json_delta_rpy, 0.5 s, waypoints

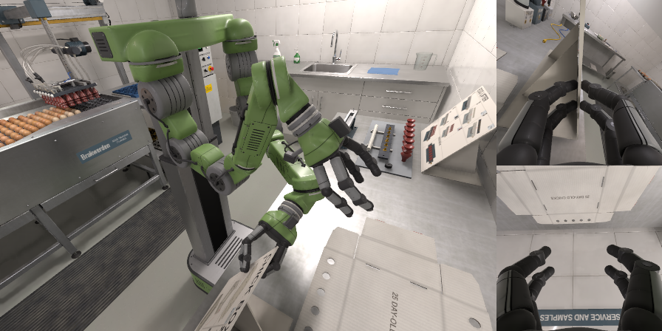R 628 -242 339, 72 0 -69, 0 100 0, 84, tips 18 -50 147, 18 50 147, -18 50 147, -18 -50 147. L 461 -393 155, -18 -94 -30, -86 0 50, 2, tips 18 8 147, 18 -9 147, -18 -10 147, -18 8 146. Base. Camera 634 -604 623, -47 67 -57, 84 53 -8

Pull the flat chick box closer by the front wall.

{"right": {"position": {"x": 0.0, "y": -0.3, "z": -0.1}, "thumb": {"thumb_x": 0.0, "thumb_y": -0.1, "thumb_z": 0.0}, "index": {"index_x": 0.0, "index_y": 0.5, "index_z": 0.0}, "middle": {"middle_x": 0.0, "middle_y": 0.5, "middle_z": 0.0}, "ring": {"ring_x": 0.0, "ring_y": -0.5, "ring_z": 0.0}}, "left": {"position": {"x": 0.2, "y": -0.4, "z": -0.3}, "rotation": {"roll": -0.4, "pitch": -0.3, "yaw": 0.4}, "grip": 0.17, "thumb": {"thumb_x": 0.0, "thumb_y": 10.3, "thumb_z": 0.0}, "index": {"index_x": 0.0, "index_y": -9.7, "index_z": 0.0}, "middle": {"middle_x": 0.0, "middle_y": -8.9, "middle_z": 0.0}, "ring": {"ring_x": 0.0, "ring_y": 9.9, "ring_z": 0.0}}, "base": {"forward": -0.2, "left": -0.3, "turn_left": 0.0}}
